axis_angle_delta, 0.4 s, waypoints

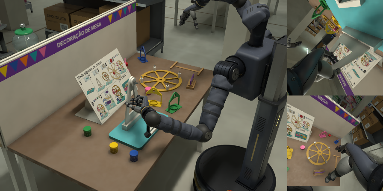R 435 82 432, -5 4 -100, 100 -1 -5, 96, tips 15 -12 123, 21 106 124, 4 106 125, -13 107 122, -28 104 102. L 366 621 174, 97 23 -1, -23 95 19, 19, tips 16 -28 124, 23 -62 125, 7 -62 125, -10 -43 56, -22 -42 51. Base. Camera -597 1481 1049, 59 -59 -54, -70 -71 0

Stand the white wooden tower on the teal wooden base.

left position: 0.1 -0.3 -1.8; rotation: 1.00 0.01 0.00 0.7; gripper: 0.4; thumb: 0.3 -2.2 -0.7; index: -0.2 1.1 -0.4; middle: -0.1 1.1 -0.5; ring: -0.1 0.0 0.0; little: 0.1 0.1 0.1
